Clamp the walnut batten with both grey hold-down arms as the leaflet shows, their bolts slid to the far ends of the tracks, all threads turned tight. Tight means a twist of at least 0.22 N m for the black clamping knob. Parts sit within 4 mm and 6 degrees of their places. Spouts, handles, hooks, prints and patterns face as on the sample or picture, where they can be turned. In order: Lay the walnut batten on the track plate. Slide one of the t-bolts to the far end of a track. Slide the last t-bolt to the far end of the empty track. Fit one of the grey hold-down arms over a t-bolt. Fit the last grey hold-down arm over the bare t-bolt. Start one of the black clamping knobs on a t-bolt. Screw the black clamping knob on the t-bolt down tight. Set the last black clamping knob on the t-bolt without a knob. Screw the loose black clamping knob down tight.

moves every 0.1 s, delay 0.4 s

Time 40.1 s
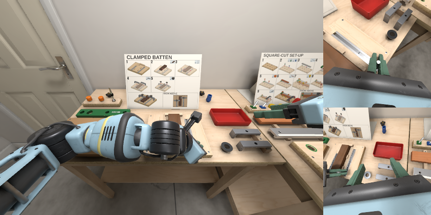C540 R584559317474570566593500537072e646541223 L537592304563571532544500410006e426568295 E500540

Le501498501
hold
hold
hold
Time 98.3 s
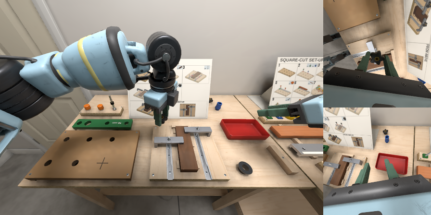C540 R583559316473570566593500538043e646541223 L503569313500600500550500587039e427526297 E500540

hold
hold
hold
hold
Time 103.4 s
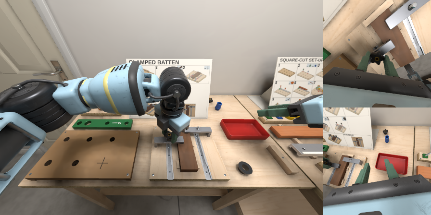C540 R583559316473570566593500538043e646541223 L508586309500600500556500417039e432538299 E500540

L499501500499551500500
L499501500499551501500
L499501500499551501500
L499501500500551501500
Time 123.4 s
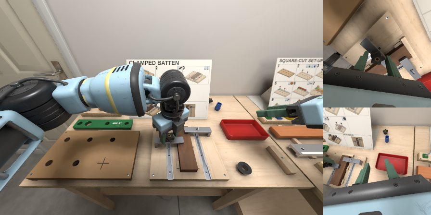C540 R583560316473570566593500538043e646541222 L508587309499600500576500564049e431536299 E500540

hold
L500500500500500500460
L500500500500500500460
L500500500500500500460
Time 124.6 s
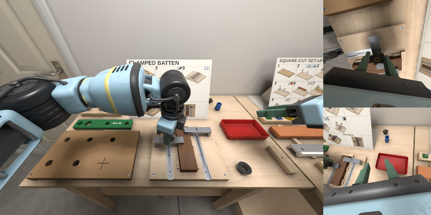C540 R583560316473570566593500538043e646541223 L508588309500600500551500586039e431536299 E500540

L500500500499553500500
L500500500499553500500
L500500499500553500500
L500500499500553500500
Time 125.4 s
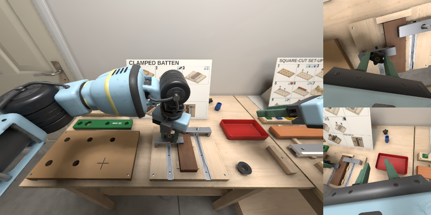C540 R583560316473570566593500538043e646541222 L508588309500600501584500446039e431539299 E500540

L499500500500553500500
L500500500500553501500
L500500500500553501500
L500500500499553501500
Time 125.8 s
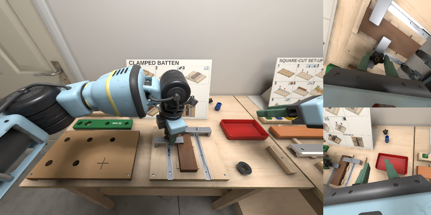C540 R583560316473570566593500538043e646541223 L508587309500600500519500402039e432540299 E500540

L499500500499553501500
L499500500500553501500
L499500500500553500500
L499500500500553501500
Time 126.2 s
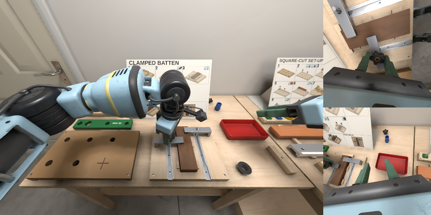C540 R583560316473570566593500538043e646541223 L508587309500600500442500418039e431541299 E500540

L500500500500553501500
L500500500500553501500
L500500500499553501500
L500500500499553501500
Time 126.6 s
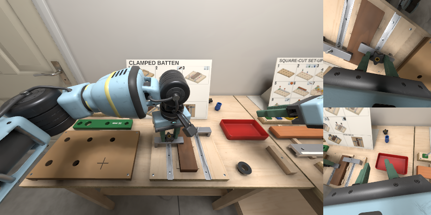C540 R583560316473570566593500538043e646541223 L508587309500600500401501485039e431542299 E500540

L500500500500553500500
L500500500500549500500
L500500500500530500500
L500500500500511500500
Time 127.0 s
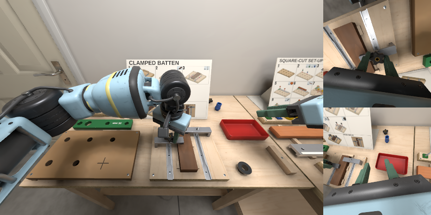C540 R583560316473570566593500538043e646541223 L508587309500600500421500561039e432542299 E500540

hold
hold
hold
hold
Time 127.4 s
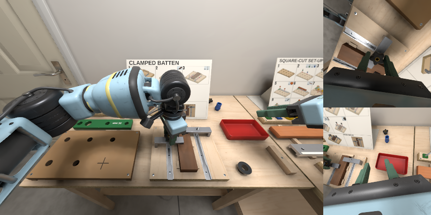C540 R583560316473570566593500538043e646541223 L508587309500600500467500594039e432543299 E500540

hold
L500500499
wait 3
L501500500500500500510
hold
hold
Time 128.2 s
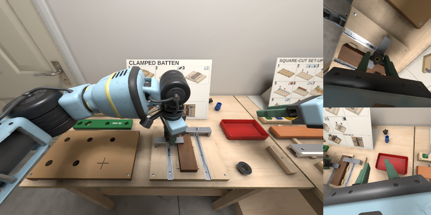C540 R583560316473570566593500538043e646541223 L508587309500600501467499595039e432543299 E500540

hold
L499500500500488500500e498495500
L499500500500466500500
L500500500500452500500
L501499500500448500500
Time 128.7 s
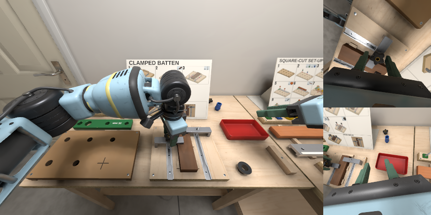C540 R583560316473570566593500538043e646541223 L508587309500600501467499595049e432543299 E500540

L500500500500447500500
L500500500501447499500
L500500500501447499500
L500500500500447500500
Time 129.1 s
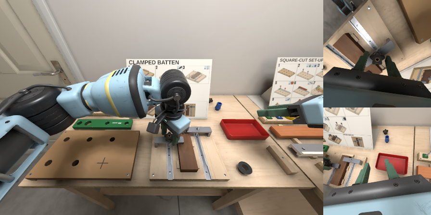C540 R583559316473570566593500538043e646541223 L508587309500600500430499572049e432541299 E500540

L500500501500447500500
L500500500501448500500
L500500500501448499500
L500500500500447499500e499497500
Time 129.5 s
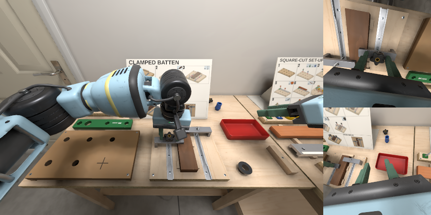C540 R583559316473570566593500538043e646541223 L508587309500600501400500499049e432541299 E500540

L500500500500447499500
L500500500501447500500
L500500500500447500500
L500500500500447500500
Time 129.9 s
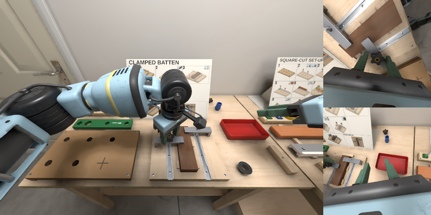C540 R583559316473570566593500538043e646541223 L508587309500600501431500428049e432540299 E500540

L500500500501447500500
L500500500501447500500
L500500500500448499500
L500500500500448499500e500496500
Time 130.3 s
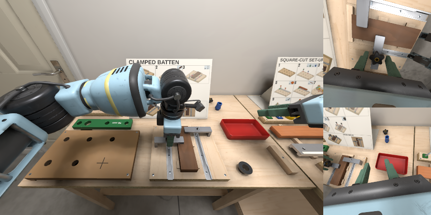C540 R583559316473570566593500538043e646541223 L508587309500600500505500400049e432539299 E500540

L500500500501447500500
L500500500501447500500
L500500500500447499500
L500500500500447499500
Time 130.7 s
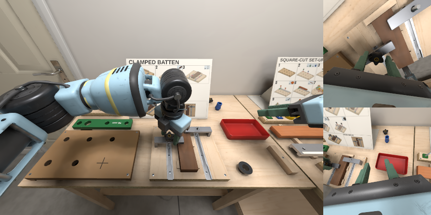C540 R583559316473570566593500538043e646541223 L508587309500600500575500434049e432539299 E500540

L500500500500447500500
L500500500500447500500
L500500500500447500500e499493499
L500500500500447500500
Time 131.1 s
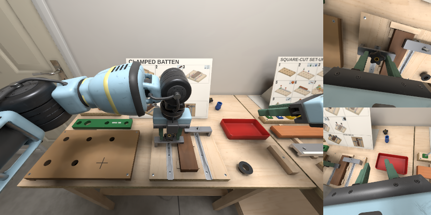C540 R583558316473570566593500538043e646541223 L508586308500600500600500509049e431537299 E500540

L500499500501459500500
L500501500500481500500
L500500500
hold
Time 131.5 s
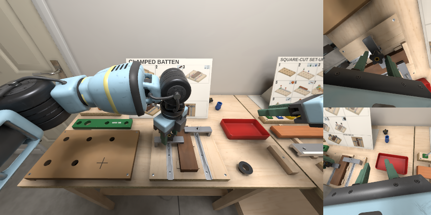C540 R583558316473570566593500538043e646541223 L508587308500600500562500578049e431535299 E500540

L500500500500500500460
L500500500500500500460
L500500500500500500460
L500500500500500500490
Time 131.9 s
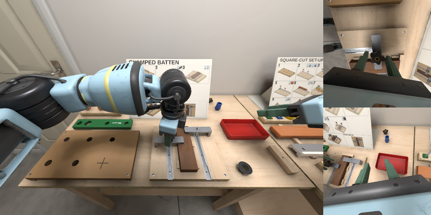C540 R583559316473570566593500538043e646541223 L508587309500600500529500596049e431535299 E500540

L500500500500511500490
L500500500500529500490
L500500500500541500500
L500500500500545500500
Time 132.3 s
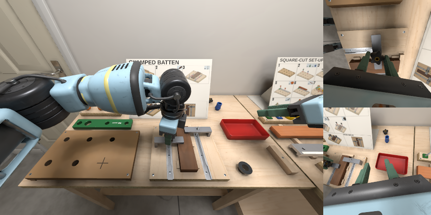C540 R583559316473570566593500538043e646541223 L508587309500600500529500596039e431535299 E500540

L500500500500546501500
L500500500500546501500
L500500500500546500500
L500500500500546500500
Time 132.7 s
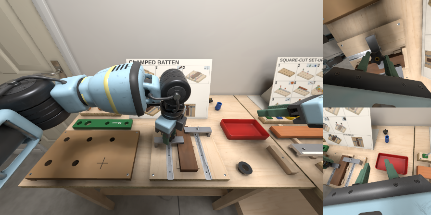C540 R583559316473570566593500538043e646541223 L508587309500600500562500578039e431536299 E500540

L500500500500546501500
L500500500500545501500
L500500501500535500500
L500500501500517500500
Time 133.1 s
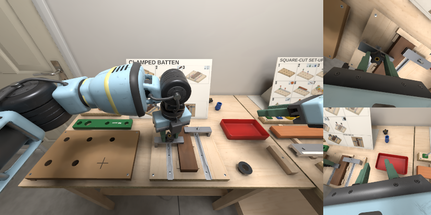C540 R583559316473570566593500538043e646541223 L508587309500600500598500520039e431537299 E500540

hold
hold
L500500500500509501506
L500500500500517501500
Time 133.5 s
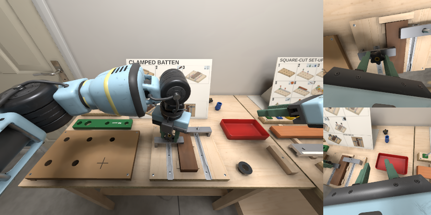C540 R583559316473570566593500538043e646541223 L508587309500600500591500458039e431538299 E500540

L500500500500520501500
L500500500500520501500
L500500500501520501500
L501500500501520500500
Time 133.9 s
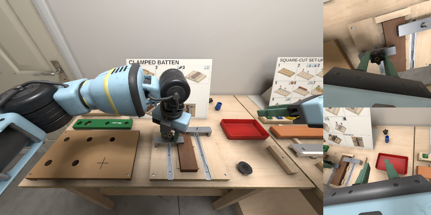C540 R583559316473570566593500538043e646541223 L508587309500600500586500450039e431538299 E500540

L501500500500520500500
L501500500500520500500
L501500500501520501500
L501500500501520501500
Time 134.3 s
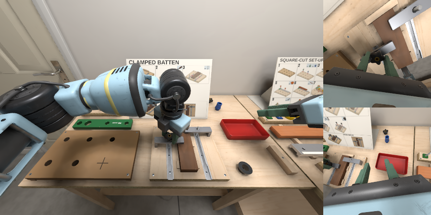C540 R583559316473570566593500538043e646541223 L508587309500600500567500426039e431539299 E500540

L501500500500520500500
L501500500500520500500
L501500500501520500500
L501500500500520500500
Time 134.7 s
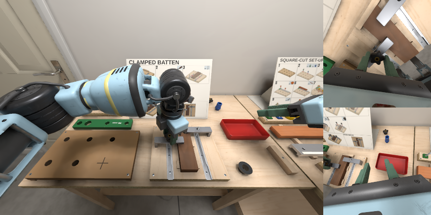C540 R583559316473570566593500538043e646541223 L508587309500600500542500409039e432539299 E500540

L501500500500520500500
L501500500500521500500
L501500500500521500500
L501500500500520500500
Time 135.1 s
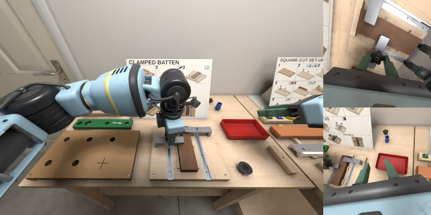C540 R583559316473570566593500538043e646541223 L508587309500600500513500401039e432540299 E500540

L501500500500520500500
L501500500500520500500e500497500
L501500499500520500500
L501500499500519500500
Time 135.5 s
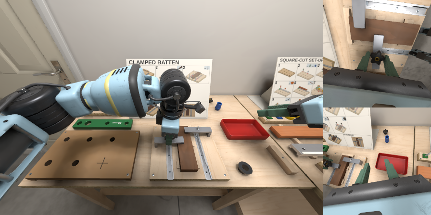C540 R583559316473570566593500538043e646541223 L508587309499600500482500402039e432540299 E500540

L501500499500512500500
hold
hold
L501500499499510500490
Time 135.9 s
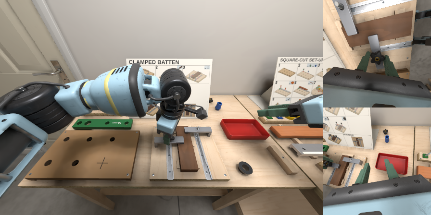C540 R583559316473570566593500538043e646541223 L508586309499600501454500411039e432539299 E500540

L501500499499520500500
L501500499499523500500
L501500499499523500500
L501500499499523500500
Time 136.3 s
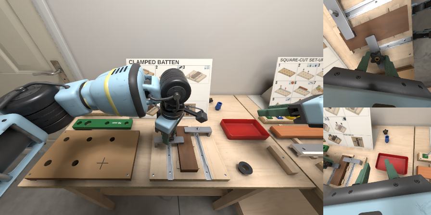C540 R583559316473570566593500538043e646541222 L508586309499600501445500417039e432539299 E500540

L501500499499523500500
L501500499499524500500
L501500499499524500500
L501500499499523501500
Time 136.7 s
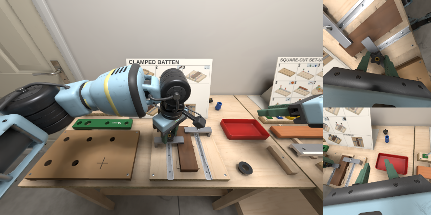C540 R583559316473570566593500538043e646541223 L508586309500600501421500438039e432540299 E500540

L501500499500523501500
L501500499500524501500
L501500499499524501500
L501500499499524501500
